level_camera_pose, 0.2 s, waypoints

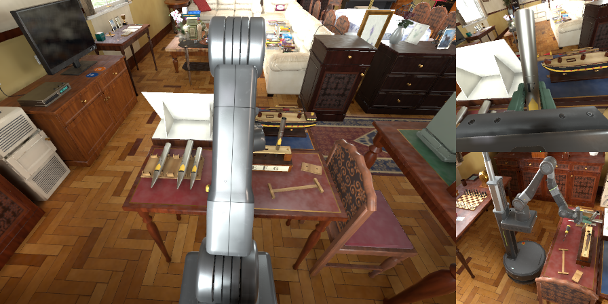R 71 532 752, -8 35 93, 99 11 4, 25. Base. Head 0 43. Camera 796, 0 68 73, 100 0 0
R518633438492535593599511504025 B500500500 E500500

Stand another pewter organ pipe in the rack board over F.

R533631439499517598600506500001
